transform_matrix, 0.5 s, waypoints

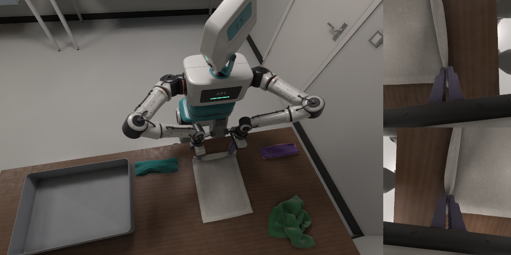R 327 -116 844, 14 11 -99, 99 1 14, 6. L 324 79 844, 14 -10 -99, -99 -1 -14, 6. Base. Camera 718 -305 1888, -49 15 -86, 19 98 6
right matrix: -0.022 0.990 0.136 0.327 0.994 0.008 0.105 -0.116 0.103 0.138 -0.985 0.844; gripper: 0.006
left matrix: -0.003 -0.991 0.137 0.324 -0.994 -0.012 -0.104 0.079 0.105 -0.136 -0.985 0.844; gripper: 0.006
base: 0.000 0.000 0.000

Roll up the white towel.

right matrix: -0.001 0.998 -0.063 0.305 0.995 0.008 0.102 -0.116 0.102 -0.062 -0.993 0.849; gripper: 0.007
left matrix: 0.018 -0.998 -0.066 0.303 -0.995 -0.012 -0.100 0.079 0.099 0.068 -0.993 0.849; gripper: 0.007
